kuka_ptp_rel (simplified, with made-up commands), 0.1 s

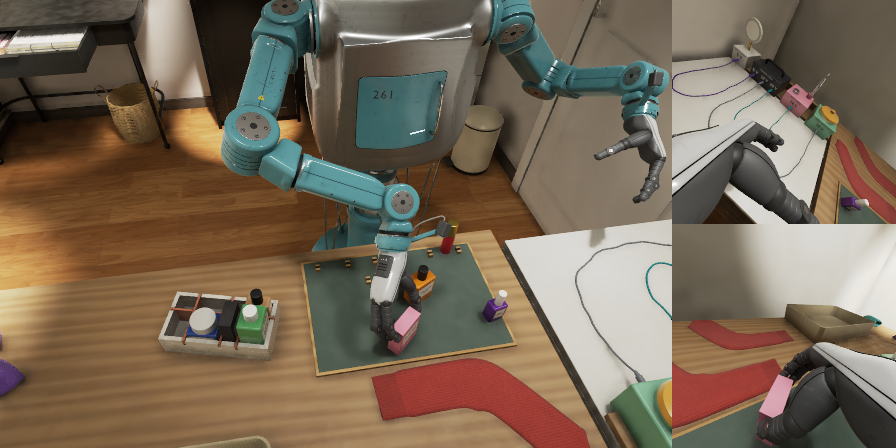R joints 86 23 -106 95 -151 78 -31, 592 -92 81, 37 33 -87, 66 -75 0, 60, tips 15 7 125, 21 82 125, 4 82 126. L joints -17 39 46 125 77 -71 72, 403 401 208, 43 -81 -41, -68 -59 44, 96, tips 15 12 123, 21 -106 124, 4 -106 125. Torso joints 288. Base. Camera 983 -286 802, -67 11 -74, 16 99 0

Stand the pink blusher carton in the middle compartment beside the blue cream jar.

R: GRIP(54.4)
R: SET_thumb({thumb_x 0.0, thumb_y -1.6, thumb_z 0.0})
